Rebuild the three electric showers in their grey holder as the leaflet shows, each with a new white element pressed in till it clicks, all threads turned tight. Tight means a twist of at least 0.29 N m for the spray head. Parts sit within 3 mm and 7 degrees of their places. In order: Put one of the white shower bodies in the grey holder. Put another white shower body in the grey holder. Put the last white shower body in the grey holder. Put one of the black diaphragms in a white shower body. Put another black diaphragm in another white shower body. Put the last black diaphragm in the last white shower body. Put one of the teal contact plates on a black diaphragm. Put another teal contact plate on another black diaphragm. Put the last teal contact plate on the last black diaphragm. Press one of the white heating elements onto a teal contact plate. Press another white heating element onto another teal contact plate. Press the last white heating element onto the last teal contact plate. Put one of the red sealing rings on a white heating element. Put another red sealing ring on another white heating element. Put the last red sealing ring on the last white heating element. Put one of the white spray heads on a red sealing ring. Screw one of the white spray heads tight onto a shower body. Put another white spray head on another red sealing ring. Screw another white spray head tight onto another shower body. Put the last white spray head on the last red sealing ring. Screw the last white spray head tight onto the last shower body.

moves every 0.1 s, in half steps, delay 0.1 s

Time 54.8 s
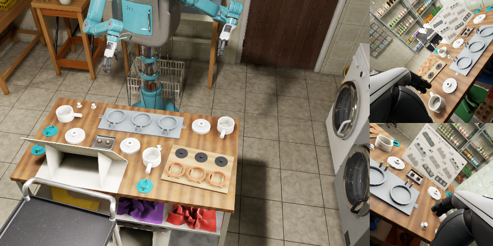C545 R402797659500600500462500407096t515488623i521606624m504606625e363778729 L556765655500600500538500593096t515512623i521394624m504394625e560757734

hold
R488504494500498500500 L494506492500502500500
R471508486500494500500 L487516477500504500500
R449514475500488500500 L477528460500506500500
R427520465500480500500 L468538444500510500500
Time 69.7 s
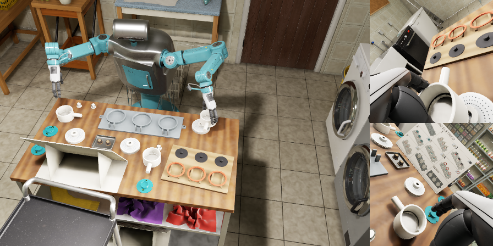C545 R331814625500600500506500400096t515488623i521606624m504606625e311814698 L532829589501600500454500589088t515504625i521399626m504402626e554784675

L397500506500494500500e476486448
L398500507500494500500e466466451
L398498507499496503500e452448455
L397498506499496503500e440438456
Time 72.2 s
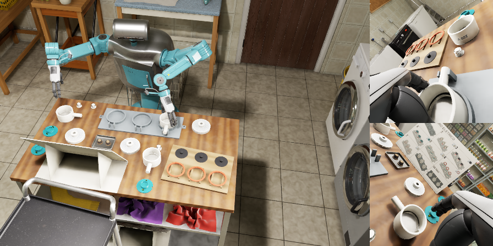C545 R331814625500600500506500400096t515488623i521606624m504606625e311814698 L482838593500600499447501585087t515504625i521400626m504403626e527765651

hold
Lt500478502i500517503
Lt500491502i500507502m500503500
Lt500501500i499500500m500499500
Li499500500
Lt500499500i499500500m500498500
Lt501499500m500497500
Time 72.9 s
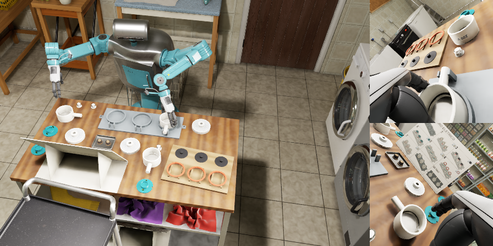C545 R331814625500600500506500400096t515488623i521606624m504606625e311814698 L482838593500600500447500585094t515508624i521397625m504401626e527765651

Lt501500500i500501500
Li500501500
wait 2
Lt500497501
hold
L500502500t500496501
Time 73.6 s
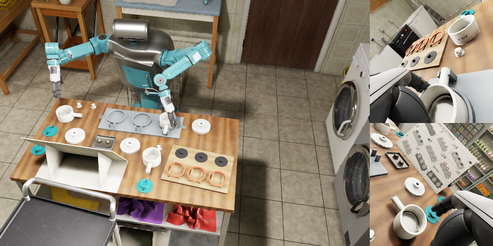C545 R331814625500600500506500400096t515488623i521606624m504606625e311814698 L482838593500600499447500585096t515510624i520397625m504399626e527765651

Lt500495501
L500500500
R503508491498494501500 L500488500t500495501
R504520478498488501500 L500472500t500494501i501500500m500501500
R506530467500480500500 L499462498500504500500t500497501i501498499m500498500
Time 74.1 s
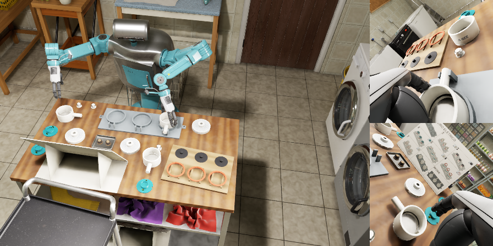C545 R332815624500600500509500400096t515488623i521606624m504606625e311815698 L482837593500600500447500585094t515507624i520399626m504399626e527765651

R510536462500474500500 L498462497500510500500t500499500
R512538458500468500500 L494468492500520500500t500503500i500496499m500497500
R511540456500466500500 L490472485500528500500t500505499i500495499m500497500
R510542459500468500500 L486478480500534500500t500506498m500497499
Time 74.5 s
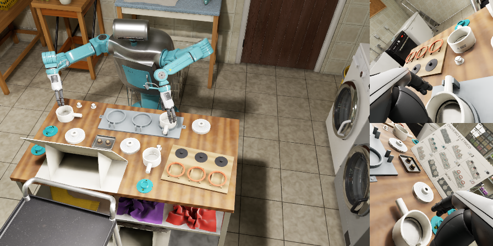C545 R334824614500600500532500405096t515488623i521606624m504606625e316818692 L481829591500600500459500591096t515508624i521397625m504396626e530765655

R508542463499470498500 L487480477500536500500t500504499i500497499
R507536471499476498500 L486482480500536500500
R504532481498484501500 L486484480500536500500t500502500
R503522491498492501500 L487486482500536500500
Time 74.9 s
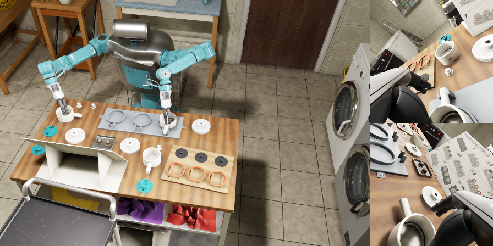C545 R335832608500600500548500412096t515488623i521606624m504606625e319820688 L478825586500600500484500599096t515512623i521394624m504394625e533768654

R502510496500496500500 L487488482500536500500
L487488482500536500500
L487488482500536500500
L489488481498536501500
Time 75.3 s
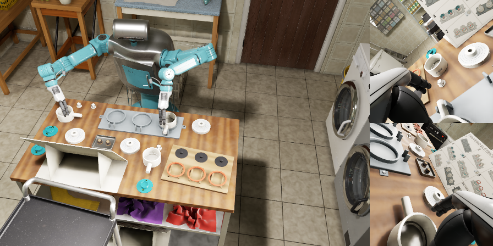C545 R335833607500600500550500413096t515488623i521606624m504606625e320821688 L475822583501600500511500599096t516512623i521394624m504394625e535771653

L487488482499536503500
L487488482500534500500
L487488482500534500500
L486488480500536500500
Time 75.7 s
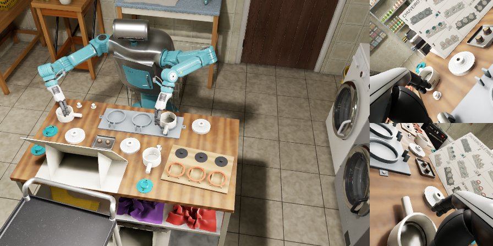C545 R335833608500600500550500413096t515488623i521606624m504606625e320821688 L472819579500600500536500593096t516512623i521394624m504394625e535774651

L488488479500536500500
L486486480500536500500
L485486479500536500500
L485486479498534501500
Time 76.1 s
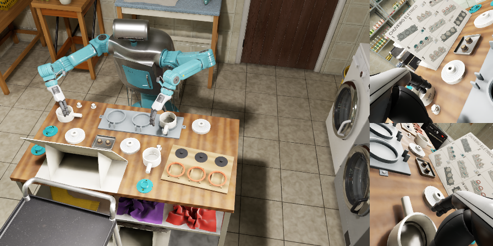C545 R335833608500600500550500413096t515488623i521606624m504606625e320821688 L469816574500600500559500580096t516512623i521394624m504394625e532776646

L485488479498532501500
L487488482500524500500
L490492485500516500500
L494494492500510500500
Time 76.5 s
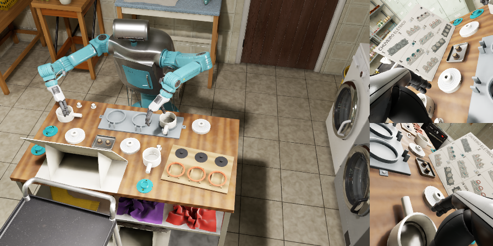C545 R335833607500600500550500413096t515488623i521606624m504606625e320821688 L467814570500600500573500568096t516512623i521394624m504394625e528777642

L498498497
hold
hold
R499514498
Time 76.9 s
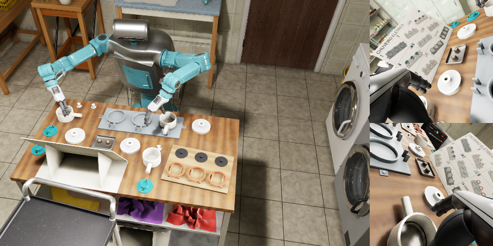C545 R335833608500600500550500413096t515488623i521606624m504606625e320821688 L466814570500600500575500567096t516512623i521394624m504394625e527777641

R496528498
R497534499
R500530500
R500524500
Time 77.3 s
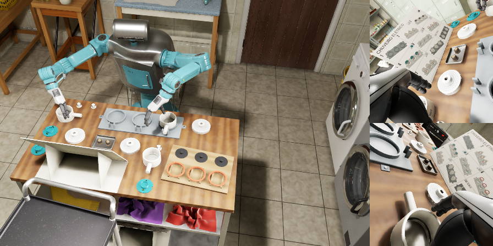C545 R335839607500600500550500413096t515488623i521606624m504606625e319824689 L466814570500600500574500567096t516512623i521394624m504394625e528777641

R500518500
R500510500
hold
hold
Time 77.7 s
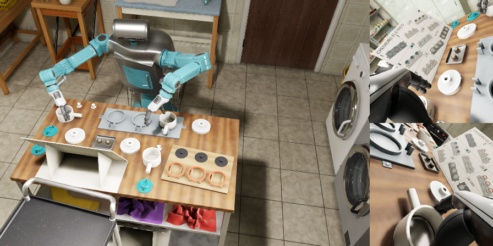C545 R335841607500600500550500413096t515488623i521606624m504606625e319826690 L466814570500600500574500567096t516512623i521394624m504394625e528777641

Rt500505501m500494500
Rt500511501m500489500
Rt500503501i500497501m500499500
Rt500510503i500491503m500500501
Rt500519503i499483504m500498501
Rt501528503i499481504m500493501
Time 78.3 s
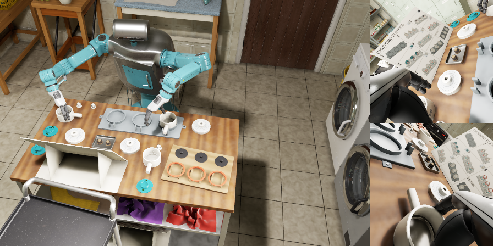C545 R335841607500600500550500413095t515493625i521604625m504602626e319826690 L466814570500600500574500567096t516512623i521394624m504394625e528777641

hold
Rt501529501i499478503m500491499
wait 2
R500494500
R500482500500502500500
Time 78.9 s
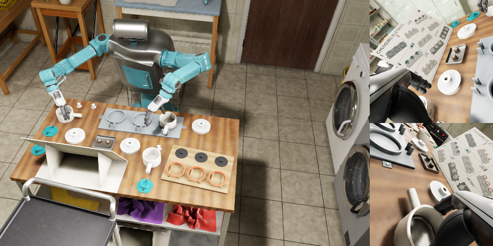C545 R335841607500600500550500413086t515498625i521600625m504598626e319826690 L466814570500600500574500567096t516512623i521394624m504394625e528777641

R509470499500508500500
R524464500500516500500
R543468499500522500500
R557476497498530501500
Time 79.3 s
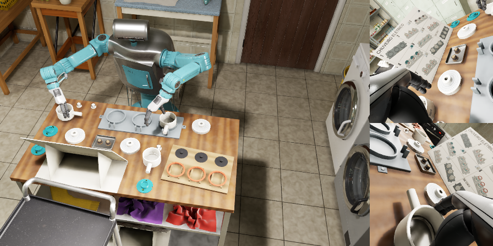C545 R337836607500600500545500410086t515498625i521600625m504598625e320824689 L466814570500600500574500567096t516512623i521394624m504394625e528777641

R563484496500534500500
R561490497500534500500
R559494498500536500500
R558494499499536498500e517492483
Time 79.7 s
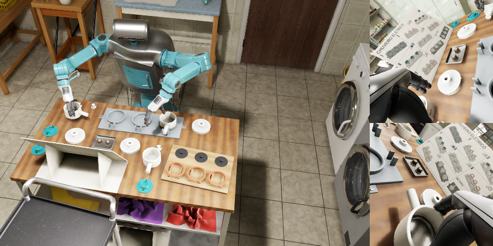C545 R351833607499600500519500402086t515498625i521600625m504598625e323823685 L466814570500600500574500567096t516512623i521394624m504394625e528777641

R555494498499536498500
R552496498500536500500
R552496498500536500500
R552494498500536500500
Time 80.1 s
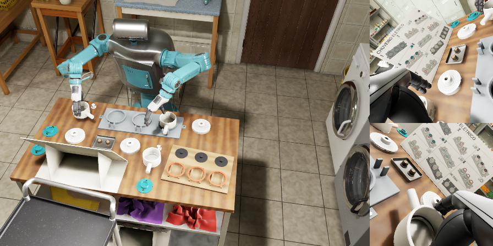C545 R363832606500600500493500400086t515498625i521600625m504598625e329821680 L466814570500600500574500567096t516512623i521394624m504394625e528777641

R550496499500534500500
R549496497500534500500e540482470
R549494497500536500500e539470473
R552496498500536500500t502528502i499482503m500492501e542462473
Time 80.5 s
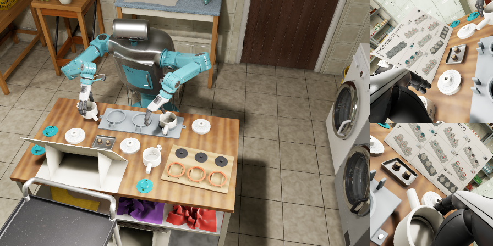C545 R373831606500600500467500406086t515497625i521600625m504598625e337817674 L466814570500600500574500567096t516512623i521394624m504394625e528777641

R552494498500536500500e546460475
R552496498500536500500e551460475
R555496498500536500500e557460477
R557496497500536500500e564462480
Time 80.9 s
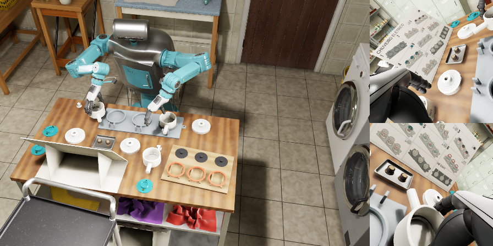C545 R384830605499600500443500418087t515498625i521601625m504598626e348809668 L466814570500600500574500567096t516512623i521394624m504394625e528777641

R558494499499534498500e567458480
R560496499499534498500e572456484
R561498497500534500500e578458490
R562498498500532500500e584458495
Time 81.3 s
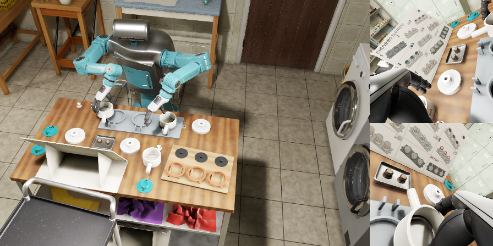C545 R397830605500600500424500435087t515498625i521601625m504598626e364800665 L466814570500600500574500567096t516512623i521394624m504394625e528777641

R554504497500526500500e573468500
R539510497500518500500e556476503
R523512498500512500500e534486503
Re513498501
